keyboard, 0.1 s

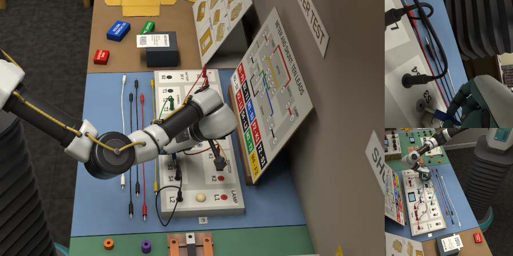R -21 1073 1016, -14 85 50, -96 0 -26, 0, tips 17 35 106, 19 56 108, 6 45 63, -11 43 56, -22 42 51. Base. Camera 1131, 2 69 72, 100 -3 0

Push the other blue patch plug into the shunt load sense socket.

> x1
